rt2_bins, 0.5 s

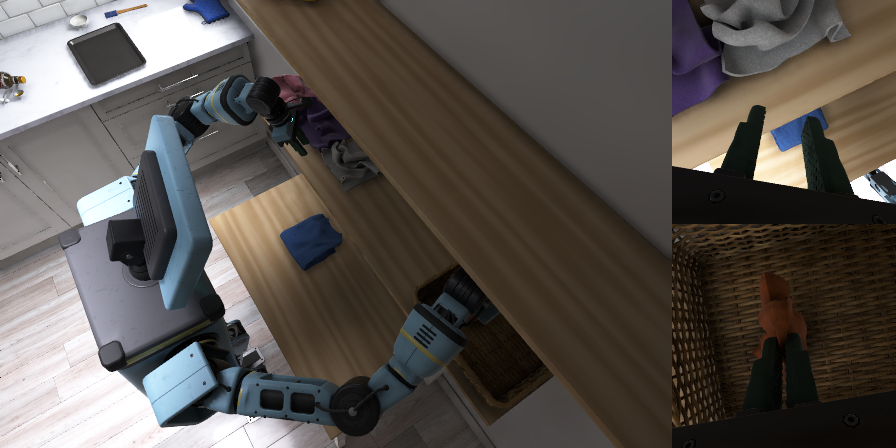R 620 -430 1261, 44 -3 -90, 1 -100 4, 5. L 506 198 1264, 33 -25 -91, -61 -79 -1, 31. Base. Camera 158 -553 2236, 26 43 -87, 85 -53 -1

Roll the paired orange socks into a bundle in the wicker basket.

0 129 96 105 115 152 125 247 128 128 128 128 128 128 183 128 128 128
